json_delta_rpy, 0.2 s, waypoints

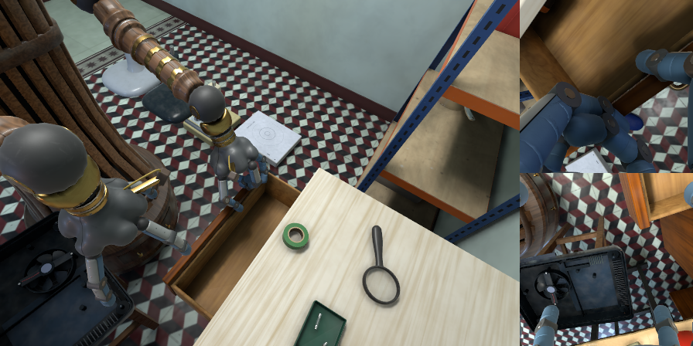R 571 -131 247, 3 6 -100, 44 -90 -4, 195, tips 0 -110 179, 109 0 179, 0 109 179, -109 0 179. L 660 171 125, 51 -1 -86, 0 -100 1, 96, tips 0 55 179, -17 0 140, 0 -60 179, 26 0 110. Camera 856 -187 808, -25 51 -82, 82 56 10

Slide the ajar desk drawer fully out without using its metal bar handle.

{"right": {"position": {"x": 0.1, "y": 0.0, "z": 0.2}, "rotation": {"roll": -0.1, "pitch": -0.1, "yaw": 0.0}}, "left": {"position": {"x": -35.0, "y": -0.9, "z": -4.6}, "rotation": {"roll": 0.4, "pitch": 0.5, "yaw": 0.2}, "grip": 0.48, "thumb": {"thumb_x": 0.0, "thumb_y": -2.5, "thumb_z": -0.3}, "index": {"index_x": -7.7, "index_y": 0.0, "index_z": -11.8}, "middle": {"middle_x": -9.6, "middle_y": -0.5, "middle_z": -0.2}, "ring": {"ring_x": 0.4, "ring_y": 0.0, "ring_z": 3.6}}}
